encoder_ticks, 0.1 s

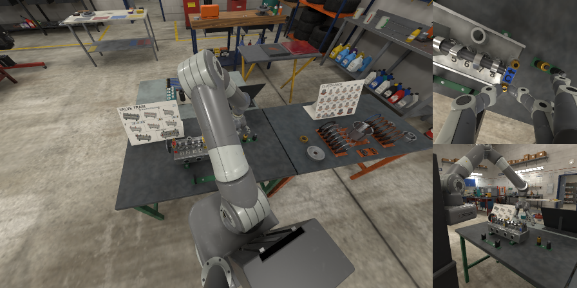R joints -5 43 -44 112 31 50 6, 494 -249 204, 0 1 -100, 9 -100 0, 7, tips 0 -17 175, 30 99 175, 0 14 177, -30 99 174. Torso joints 901. Base. Head -26 55. Camera 5 125 960, 52 -25 -82, -44 -90 0
1990,2539,1552,3324,2402,2618,2120,7,0,-17,175,30,99,175,0,14,177,-30,99,174,901,0,0,2048,1749,2672

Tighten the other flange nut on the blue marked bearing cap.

1927,2584,1470,3327,2468,2665,2377,0,0,-9,173,30,99,175,0,5,173,-30,95,176,901,0,0,2048,1750,2673
